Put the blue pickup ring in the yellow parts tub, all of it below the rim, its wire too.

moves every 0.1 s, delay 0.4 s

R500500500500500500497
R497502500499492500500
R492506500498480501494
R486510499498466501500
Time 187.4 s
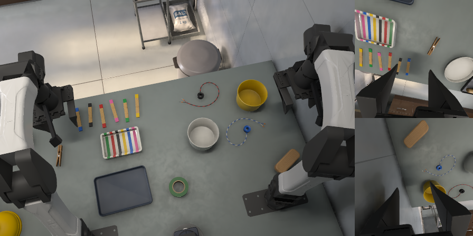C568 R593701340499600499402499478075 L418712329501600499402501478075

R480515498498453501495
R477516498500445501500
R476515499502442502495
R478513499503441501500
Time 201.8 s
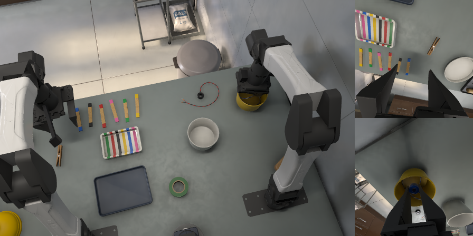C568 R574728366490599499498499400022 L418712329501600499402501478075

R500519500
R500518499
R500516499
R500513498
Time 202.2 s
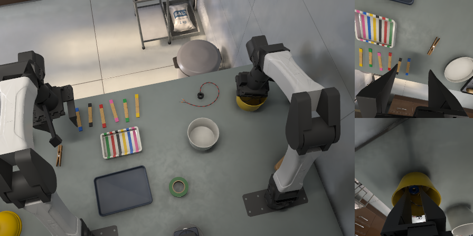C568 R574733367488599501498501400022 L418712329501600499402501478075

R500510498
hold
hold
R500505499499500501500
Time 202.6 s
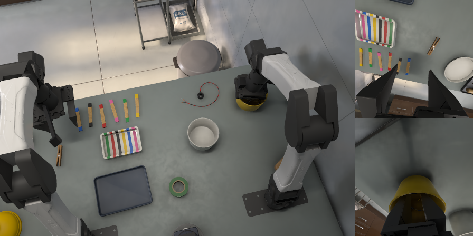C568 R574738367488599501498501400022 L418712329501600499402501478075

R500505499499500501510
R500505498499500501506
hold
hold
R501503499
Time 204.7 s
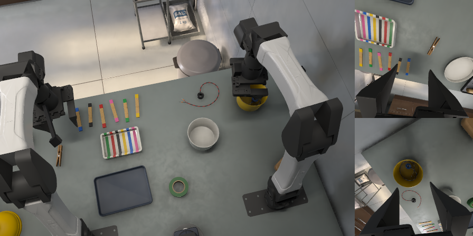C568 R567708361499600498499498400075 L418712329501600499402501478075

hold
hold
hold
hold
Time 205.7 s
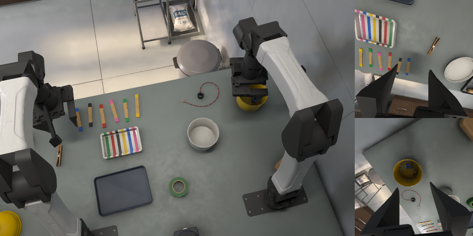C568 R567707361500600499499499400075 L418712329501600499402501478075

done
